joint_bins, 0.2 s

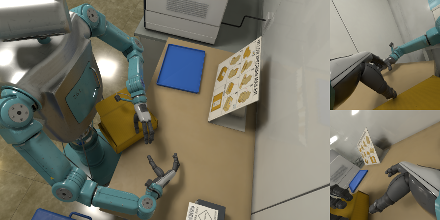R joints 38 21 -20 58 103 -75 5, 509 -117 924, -46 87 -17, 88 41 -24, 96, tips 15 -12 123, 22 106 124, 4 106 126. L joints 36 30 -64 119 18 -34 46, 398 -65 961, 12 -60 -79, -69 52 -51, 86, tips 10 0 123, 21 -100 126, 4 -101 125. Torso joints 345. Base. Camera 546 -470 1843, -8 54 -84, 96 26 7

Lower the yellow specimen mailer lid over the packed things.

128 128 128 128 128 128 128 255 128 128 128 128 128 128 128 128 128 128 128 128 128 128 128 128 238 129 130 128 128 128 128 128 128 128 128 128 128 128
